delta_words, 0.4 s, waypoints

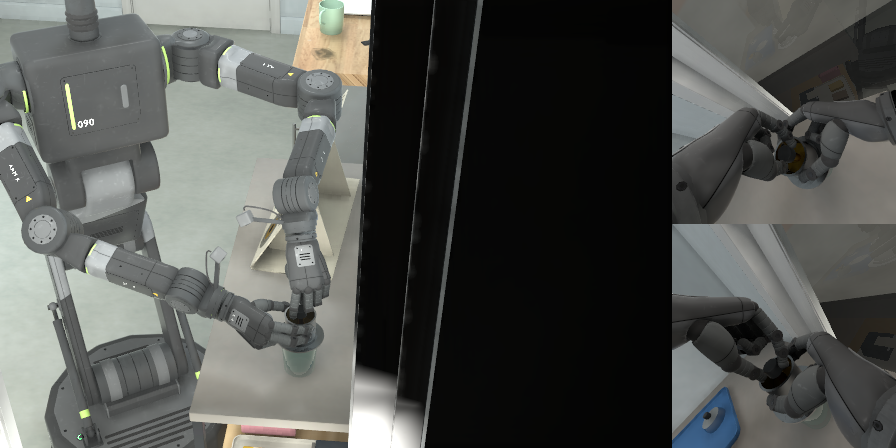R -40 1180 1273, 86 34 37, 40 0 -92, 53, tips 16 14 124, 24 81 126, 7 82 126, -10 43 56, -22 42 51. L -41 1151 1273, 0 100 2, -24 -2 97, 3, tips 1 -33 124, 28 -57 125, 7 -45 70, -10 -42 62, -22 -40 56. Base. Camera 1311, 2 60 80, 100 -3 0

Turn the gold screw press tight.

R right 0 tipaway 0 close 15t502532493i499483496m500483496r500499500l501500500 L right 1 down 1 near 1 tipaway 0 open 13t509508500i492489500m500500500r500500500l500500500 B500500500
